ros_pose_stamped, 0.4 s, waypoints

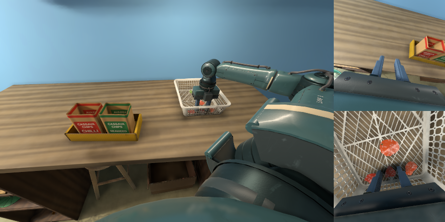R 343 -512 15, 0 0 -100, -60 -80 0, 41. L 582 208 177, 56 -46 -69, -63 -77 0, 30. Base. Head -41 40. Camera 93 -56 411, 57 -51 -64, -66 -75 0
right_pose: {position: {x: 0.3427, y: -0.5124, z: 0.0145}, orientation: {x: 0.949, y: -0.315, z: -0.002, w: 0.000}}
right_gripper: {position: 0.0412}
left_pose: {position: {x: 0.5819, y: 0.2079, z: 0.1770}, orientation: {x: 0.865, y: -0.309, z: 0.371, w: 0.135}}
left_gripper: {position: 0.0297}
base: {forward: 0.0000, left: 0.0000, turn_left: 0.000}
head: {pan: -0.723, tilt: 0.699}

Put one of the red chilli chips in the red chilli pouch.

right_pose: {position: {x: 0.3429, y: -0.5123, z: 0.0136}, orientation: {x: 0.949, y: -0.315, z: -0.001, w: 0.000}}
right_gripper: {position: 0.0355}
left_pose: {position: {x: 0.5822, y: 0.2076, z: 0.1769}, orientation: {x: 0.866, y: -0.309, z: 0.370, w: 0.134}}
base: {forward: -0.0001, left: 0.0000, turn_left: 0.000}
head: {pan: -0.722, tilt: 0.699}
